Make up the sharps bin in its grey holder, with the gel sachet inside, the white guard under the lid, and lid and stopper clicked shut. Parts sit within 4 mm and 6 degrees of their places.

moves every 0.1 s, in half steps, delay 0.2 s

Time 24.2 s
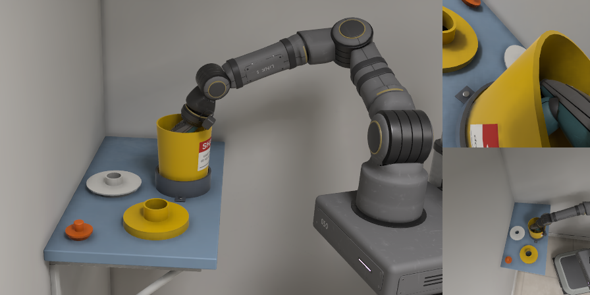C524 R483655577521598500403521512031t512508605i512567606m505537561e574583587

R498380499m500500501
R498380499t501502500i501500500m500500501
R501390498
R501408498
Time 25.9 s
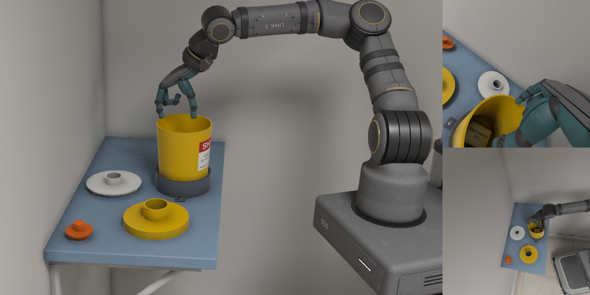C524 R480623574510599494405511529042t513502605i513576605m505537562e579571579

R483490476492542527500
R483490478492540527500
R485490477493540525500
R484490479493538525500
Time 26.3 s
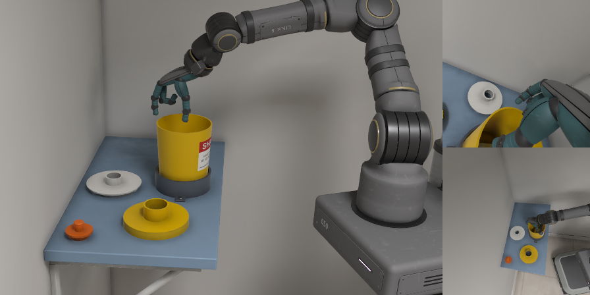C524 R476621570494599490413500550042t513502605i513576605m505537562e581565574

R484490479493538525500
R484490481494538526500
R484492481495538524500
R482492480493538523500
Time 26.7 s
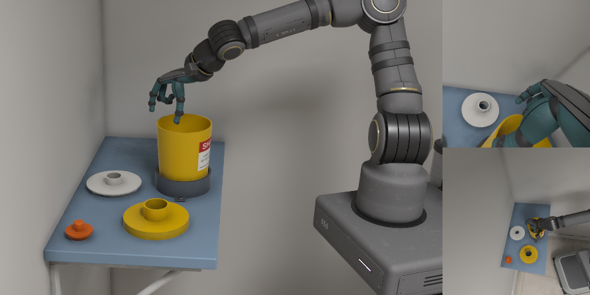C524 R474620567478597489427491567042t513502605i513576605m505537562e581559565

R482492480493538523500
R481490482493540525500
R481488482494540526500
R479488483494542528500
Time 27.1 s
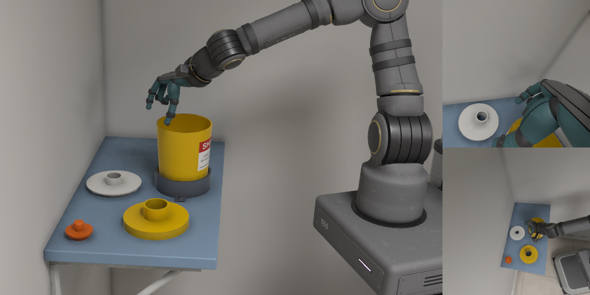C524 R471618564465593492441485580042t513502605i513576605m505537562e578555556

R479490483494544528500
R477490483493544529500
R476492484491544529500
R473494486491544529500
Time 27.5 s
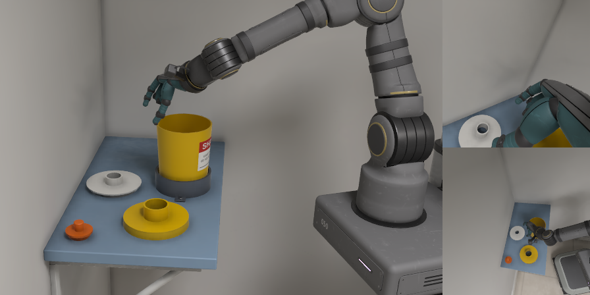C524 R467616562450587499465482592042t513502605i513576605m505537562e574554552

R472496489492546527500
R469500490494546528500
R469504492494546528500
R465510495494544528500
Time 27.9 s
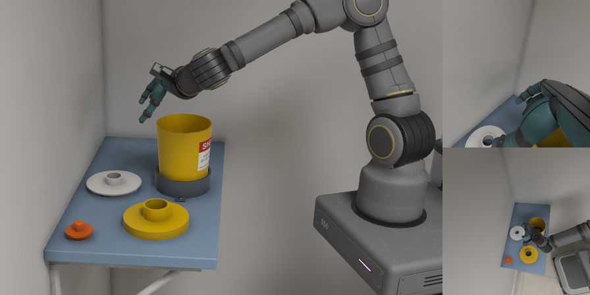C524 R463615560438578508491483598042t513502605i513576605m505537562e566557553

R463518501494544528500
R460530508494544528500
R456552520494544528500e416572500
R454576532494542528500
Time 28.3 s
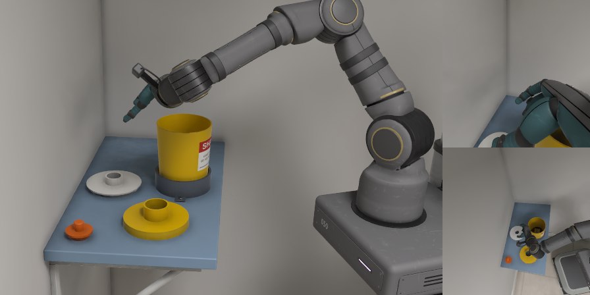C524 R458616559431569522518487598042t513502605i513576605m505537562e555563553

R456604541495536524500
R461624547495528518500
R470638544497520514500
R480640542498514510500
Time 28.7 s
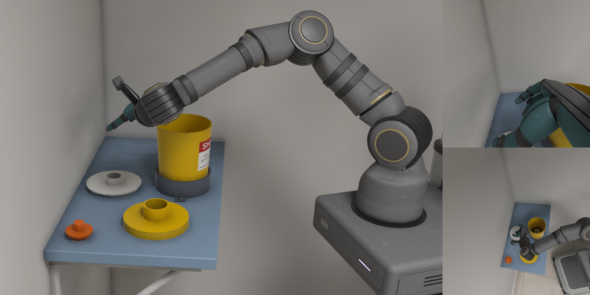C524 R451623563428561534539494592042t513502605i513576605m505537562e542575552

R488628532
R494606521499506504500
R498568512
R500536506
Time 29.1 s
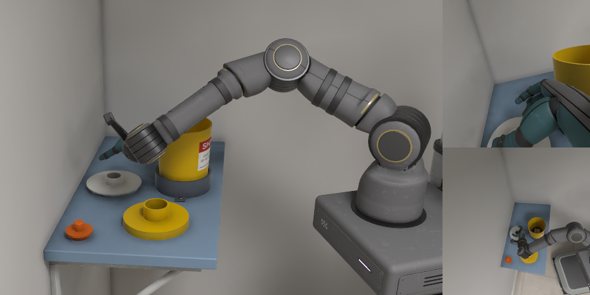C524 R446646571428555542550499587042t513502605i513576605m505537562e534589552

hold
hold
hold
hold
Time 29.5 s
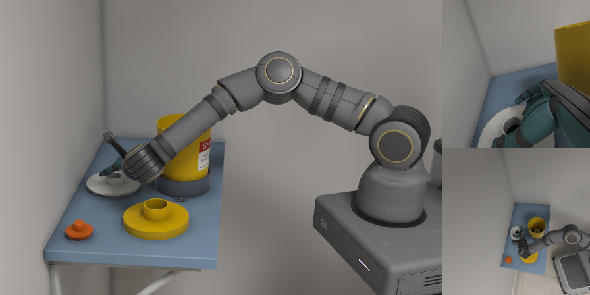C524 R446655572428555543551500586042t513502605i513576605m505537562e532594552

hold
hold
R500498500
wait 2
R502510501t500504500i500493500
R502522501502500501500
R502530501t500504500i500494500
R499528502t500504500i500494500
R499522502i500495500
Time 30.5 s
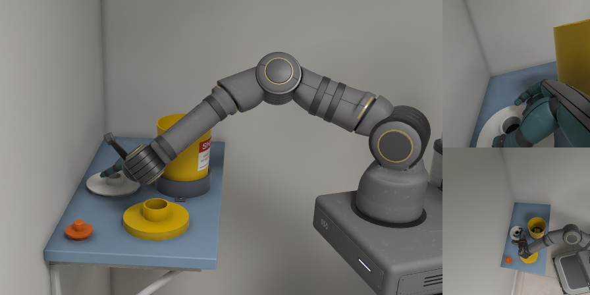C524 R446656572428555543551500586037t513504605i513571605m505537562e531594552

R500516500t500503500i500495500
R500510500t500504500i500495500
Rt500504500i500496500
Rt500504500i500496500
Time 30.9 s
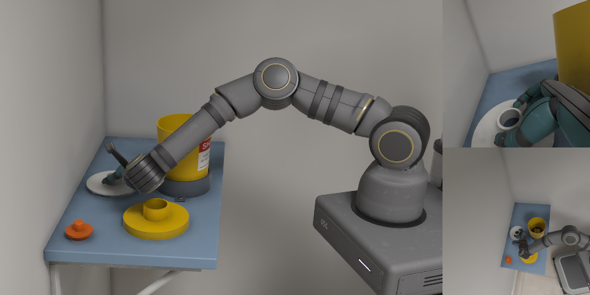C524 R446660572428555543551499586031t513508605i513566605m505537562e530597552

Rt500505500i500496500
Rt500501500i500499500
R500496500t500508499i500493499m500500499
R500482500t501515498i502486497m500500497e505494508
R500462500t501519496i502482495
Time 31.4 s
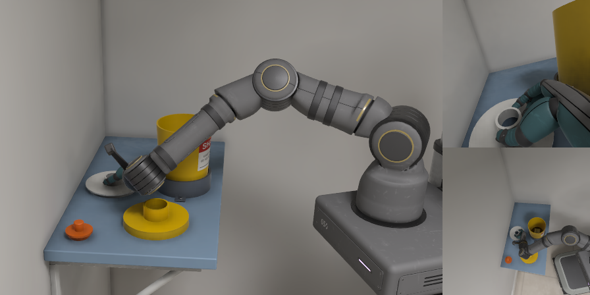C524 R446661572428555543551499586025t513512605i513561605m505537562e530597552

R500428500m500500497
R503398499500502500500t501520496i502481495m500500497
R506376500
R511362500500504500500m500500497
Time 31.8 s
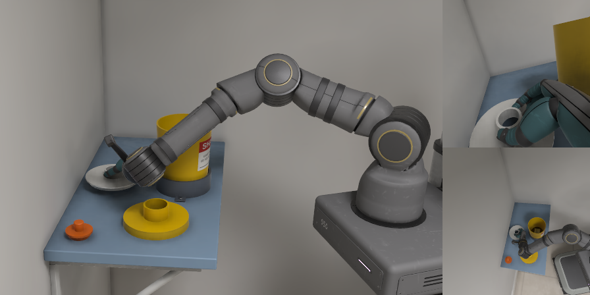C524 R446655572428555543551499586022t513514604i513560605m505537559e531595553

R515356501500504500500
R523356502500506500500
R533358502500506500500t502520496m500500498e549430501
R546364503500508500500
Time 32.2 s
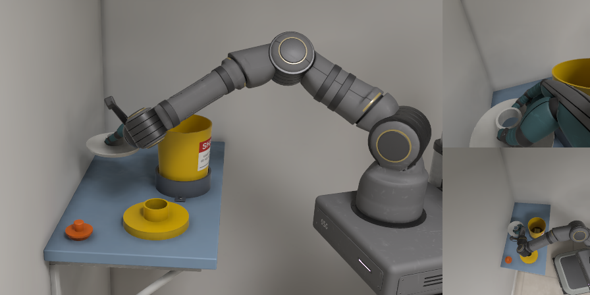C524 R448634572429555544553500585022t512514604i513559605m505537555e536584553

R564380505500510500500
R583402508500512500500m500501499
R603442510500514500500
R615482512500516500500
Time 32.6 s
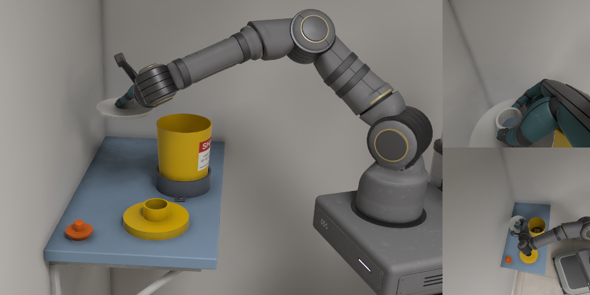C524 R455613573431555547556500583022t513514604i513559605m505537554e545573553

R620526511500514500500
R615554514500514500500e560462499
R598566512
R576562510501508498500
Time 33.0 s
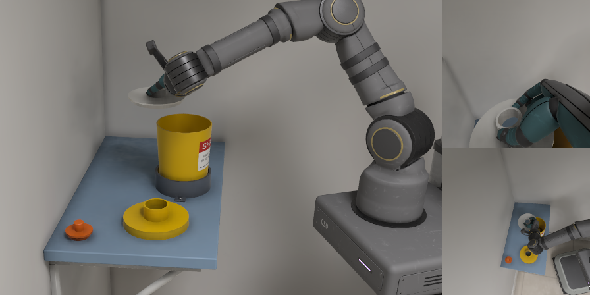C524 R473610575434554552562500579022t513514604i513559605m505538553e557562552

R547544505
hold
hold
hold
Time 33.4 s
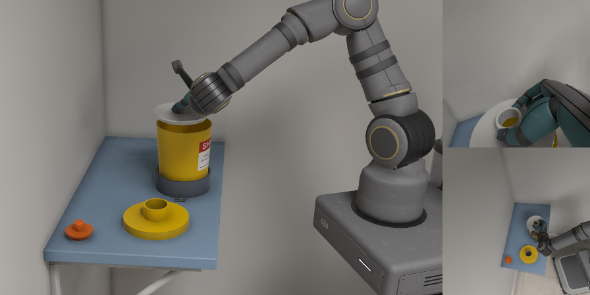C524 R484618576436554555565500576022t513514604i513559605m505538553e563559552

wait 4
R498500499
hold
hold
R499510502499500502500
R500518504
R500524504497500503500
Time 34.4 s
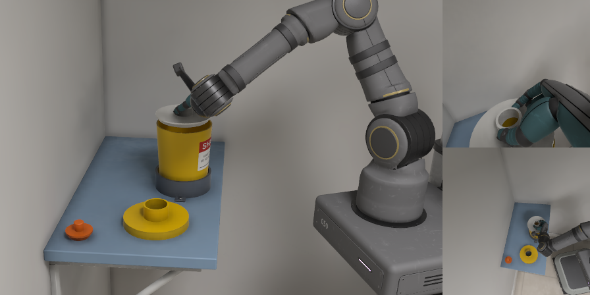C524 R485619576437555555565499576022t513514604i513559605m505538553e563559552

R501524503
R500520500
R500518500
hold
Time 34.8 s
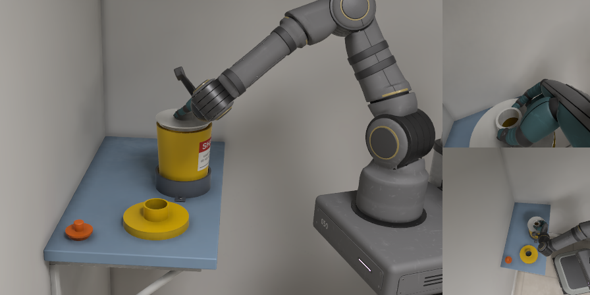C524 R485622577436554555565501576022t513514604i513559605m505538553e562559553

hold
hold
hold
Rt501510499i501490498
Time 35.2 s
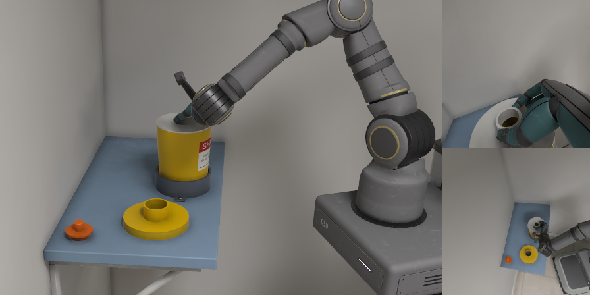C524 R485625577436554554565501576022t513514604i513559605m505538553e561560554

R497496501t499500500i500499500
R498488499t500499500i500501500
R498478499t500499500i500502500
R500464500t500499500i500502500
R500454500t500498500i500502500
R500462500t500493500i500509500m500499503
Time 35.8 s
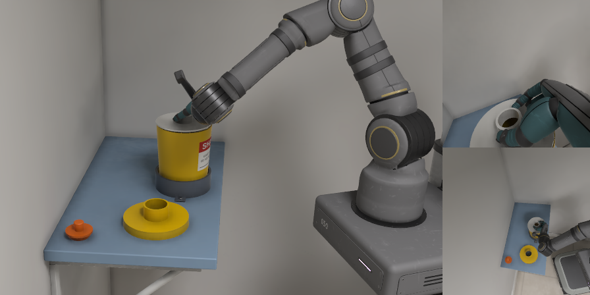C524 R485623577436554554565501576026t512511605i513562606m505538553e562560553

Ri500511500m500499506
Rm500499506
Rm500500505
Rt501500500m500500504
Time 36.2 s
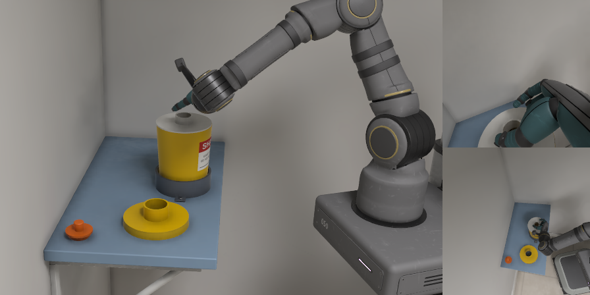C524 R486617577436554554565501576034t512506605i513570606m505537556e565557551

hold
Ri500501500m500500502
Rt500496500i501505500m500501510
Rt500491500i503510500m499512530
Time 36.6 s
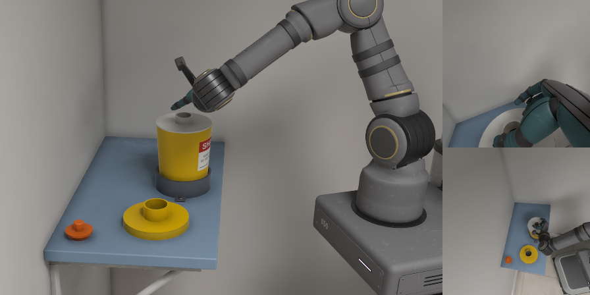C524 R486617577436554554565501576038t513505605i513573606m505536562e565557551

Rt500487499i504513499m498531539
Rt500488498i504510498m499548530
Ri502505499m500537515
Rm500524501
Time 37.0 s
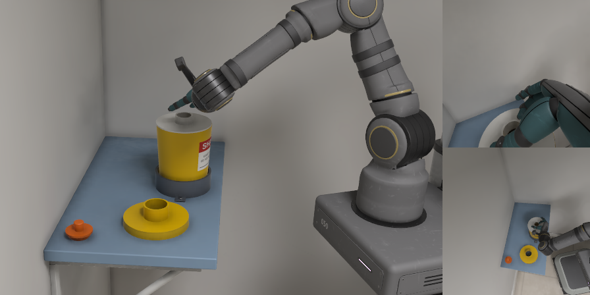C524 R486617577436554554565501576057t513497605i516584605m504547592e565557551

Rt500499500m500511499
hold
R496498494t500506501i500496501m500496500
R491490473501496498500i500495501m500495500
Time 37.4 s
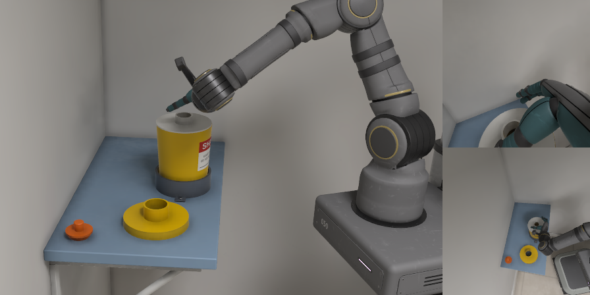C524 R486617577436554554565501576081t513489603i518589604m504588605e565557551

R484486447503490499500t500505501m500499500e491502495
R477486414503480497500t500501500m500499500e485504488
R471496391504472495500
R467512378505468493500m500498500
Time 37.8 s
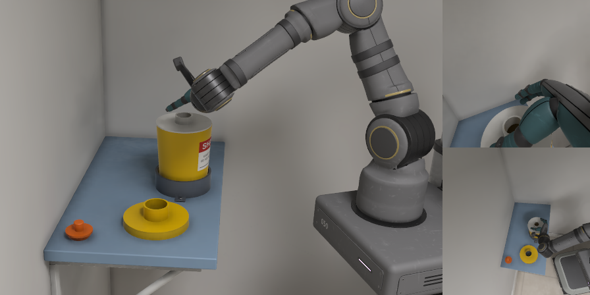C524 R484616572435554553563501577077t513495604i518584605m504586605e565557550

R467530374505464493500
R468550381505462491500
R471570391505460491500
R474590405504460491500e436542495
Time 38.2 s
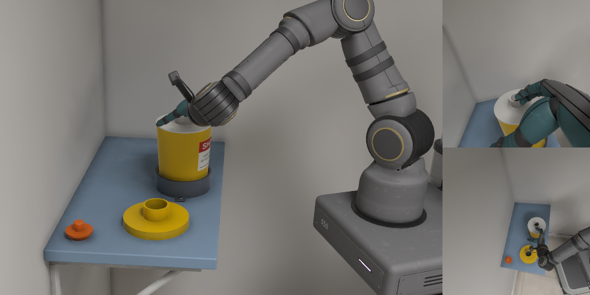C524 R479618553428555543549497587076t513495604i518584605m504584605e560559548

R478606419503464493500e433552496
R483618438502468494500e430558497
R487620455501474496500e436560495
R494608472501480496500e446556496
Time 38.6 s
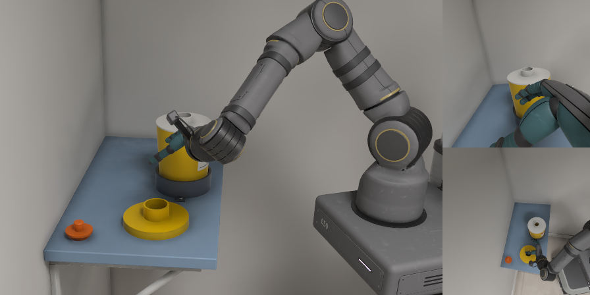C524 R475630540424558530532493594076t513495604i518584605m504584605e550565547

R497588486
R500556494501492498500
hold
hold
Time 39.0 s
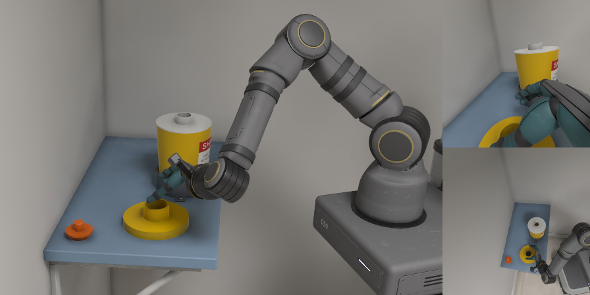C524 R474649533422559521520491598076t513495604i518584605m504584605e541574546

hold
hold
R497514501t500505500i500496500m500496500
R497530501498502499500t500507500i500495500m500495500
R497542501i500495500m500495500
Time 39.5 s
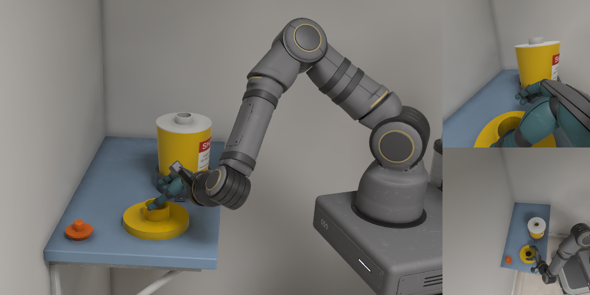C524 R474651533422559520519491598076t513495604i518584605m504584605e540576546

R499542502t500506500i500495500m500495500
R499534502t500507500i500495500m500495500
R500526500t500507500i500495500m500495500
Rt500506500i500495500m500495500
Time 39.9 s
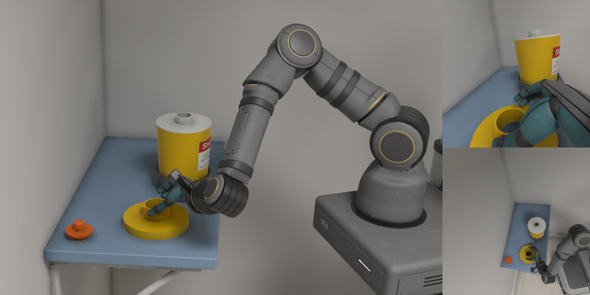C524 R474656533422559521519491598063t513502604i518578605m504578605e537579545

Rt500505500i500495500m500495500
Rt500505500i500495500m500495500
Rt499500500i501500500m500495500
Rt500502500i500499500m500499500
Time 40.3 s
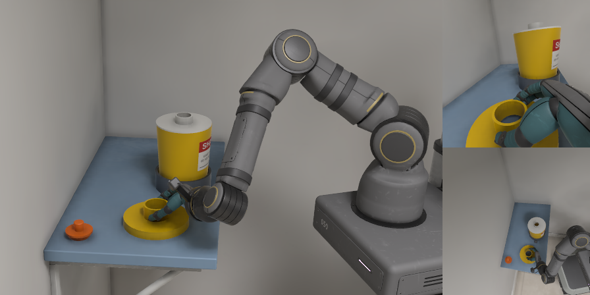C524 R474659533422559521519491598050t513509604i517572605m504572605e536581545

R499498502t500508500i500496500m500499500
R499484502t500514499i499492500m500498500
R499466502t500515498i500491499m500496499
R499434502i500490499m500494499
R499406502500502500500e544444508
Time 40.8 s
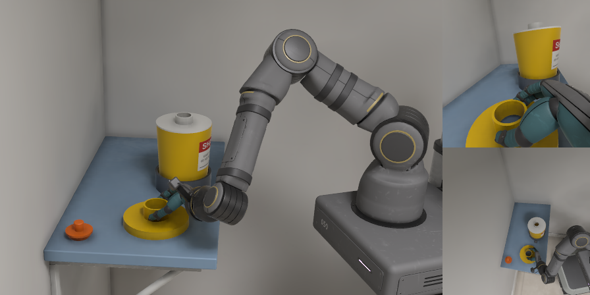C524 R474659533422560521519491598047t513511605i518571605m504570606e536581545

R502382505500504500500t501514498e558434509
R503368510500506500500e567430509
R504364517500508500500
R506362524500510500500
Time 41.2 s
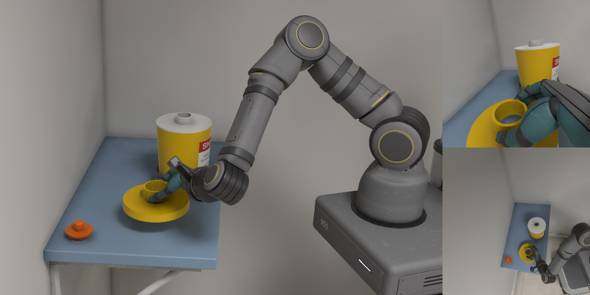C524 R474647533423560521520492598046t513511604i518570605m504570605e542573546

R509366538500514500500
R512374552500518500500
R519394574500522500500e576456497
R523416592502524501500
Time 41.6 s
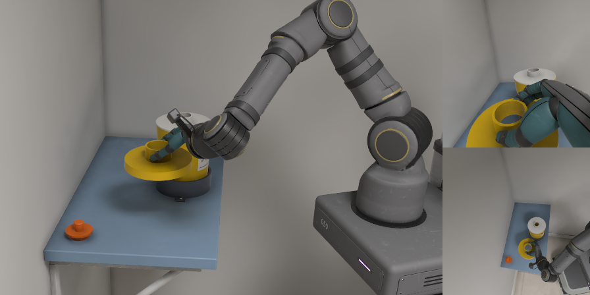C524 R475625537424560525525492597046t513511604i518570605m504570605e554562546

R528450611502526501500
R530478623500528500500
R532502628500528500500t502514498
R531516625500524500500
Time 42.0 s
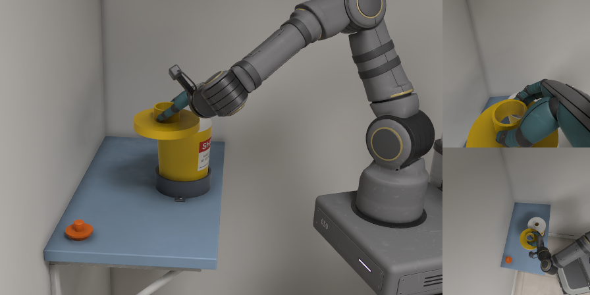C524 R478611550427560534536492593046t513511604i518570605m504570605e566556546

R527516609500518500500
R522512588500514500500
R515506555
hold
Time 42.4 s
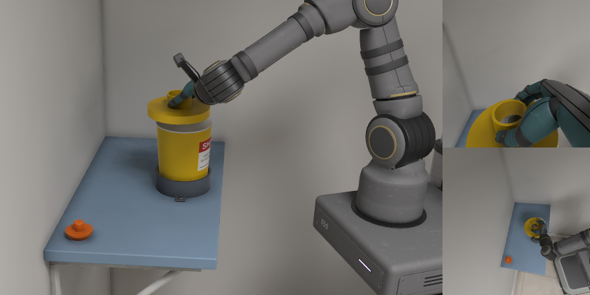C524 R483612570432560543548492587046t513511604i518570605m504570605e570554547

hold
hold
hold
R498512499e492506514
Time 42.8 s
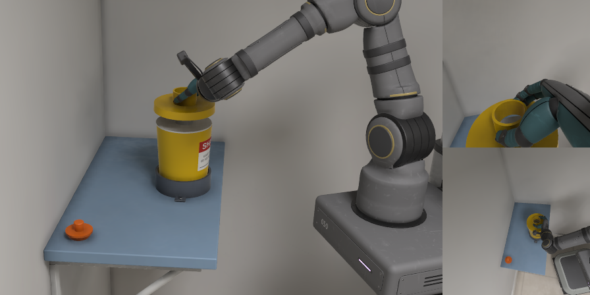C524 R485613577434560545551492585046t513511604i518570605m504570605e572554547

R498522499
R498532499
R498534499
R498534499
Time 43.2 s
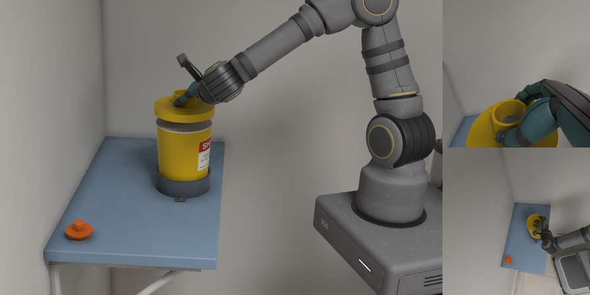C524 R485614577434560546552492585046t513511604i518570605m504570605e571554548

R498532499
R500528500
R500522500
R500518500
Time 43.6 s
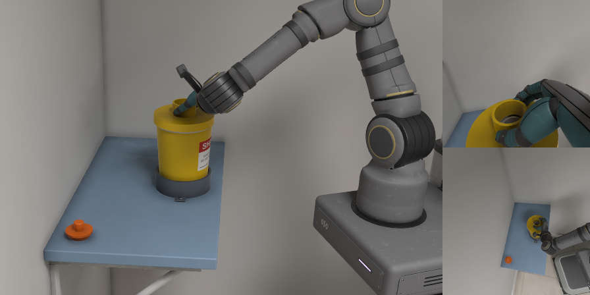C524 R485620577434560546552492585046t513511604i518570605m504570605e568556551

R500514500
hold
hold
R498502499
